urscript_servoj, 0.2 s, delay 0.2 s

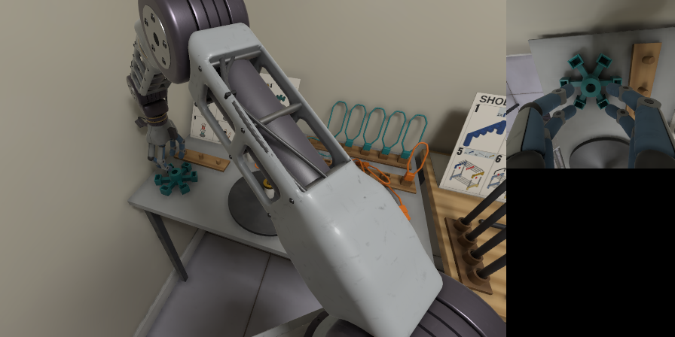R joints -19 55 72 0 53 61, 950 230 63, 0 0 -100, 74 -67 0, 46, tips 18 -31 147, 18 31 147, -18 31 147, -18 -31 146. Torso joints 378. Base. Head -19 44. Camera 301 163 593, 68 -23 -69, -32 -95 0
servoj([-0.3373, 0.9615, 1.2538, 0.0011, 0.9248, 1.0674])
rq_move(161)
set_thumb([0.018, -0.031, 0.147])
set_index([0.018, 0.031, 0.147])
set_middle([-0.018, 0.031, 0.147])
set_ring([-0.018, -0.031, 0.146])
set_torso([0.378])
set_base([0.000, 0.000, 0.0000])
set_head([-0.3301, 0.7680])

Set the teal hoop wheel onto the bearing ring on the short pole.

servoj([-0.3362, 1.0382, 1.2530, 0.0013, 0.8498, 1.0663])
set_base([0.000, 0.000, -0.0003])
